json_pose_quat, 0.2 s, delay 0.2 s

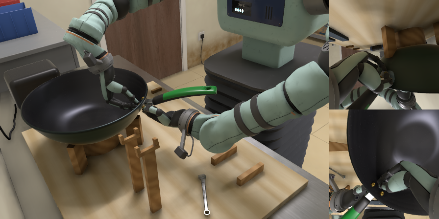R 497 -48 1006, -51 72 -46, 30 -36 -88, 0, tips 11 38 103, 18 44 105, 4 44 105. L 485 -35 997, 50 -72 48, 39 68 62, 1, tips 17 -29 90, 17 -48 91, 6 -37 55. Base. Camera 831 484 1397, -52 -65 -56, -75 66 -7
{"right": {"position": [0.497, -0.048, 1.006], "rotation": [0.496, -0.811, -0.275, 0.148], "gripper": 0.000, "thumb": [0.011, 0.038, 0.103], "index": [0.018, 0.044, 0.105], "middle": [0.004, 0.044, 0.105]}, "left": {"position": [0.485, -0.035, 0.997], "rotation": [0.857, 0.393, 0.326, -0.077], "gripper": 0.001, "thumb": [0.017, -0.029, 0.090], "index": [0.017, -0.048, 0.091], "middle": [0.006, -0.037, 0.055]}, "base": [0.000, 0.000, 0.000]}

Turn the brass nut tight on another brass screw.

{"right": {"position": [0.496, -0.045, 1.004], "rotation": [0.495, -0.811, -0.275, 0.149], "thumb": [0.013, 0.041, 0.102], "index": [0.017, 0.041, 0.104], "middle": [0.004, 0.043, 0.105]}, "left": {"position": [0.487, -0.035, 0.998], "rotation": [0.761, 0.280, 0.481, -0.333], "gripper": 0.005, "thumb": [0.016, -0.027, 0.091], "index": [0.017, -0.052, 0.091], "middle": [0.006, -0.037, 0.057]}}
